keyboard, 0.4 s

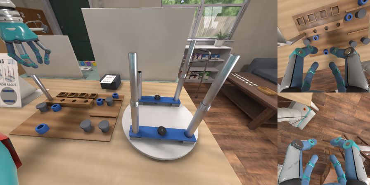R 456 -14 -112, 0 100 0, 85 0 -52, 47, tips 0 -30 123, 29 0 123, 0 30 123, -30 0 123. L -397 120 363, -1 100 1, 90 0 44, 42, tips 0 27 123, 28 0 123, 0 -27 123, -27 0 123. Base. Head 32 36. Camera 1172, 0 59 81, 100 0 0

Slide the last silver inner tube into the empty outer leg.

R> x1 L> a81 f26 w35 q1
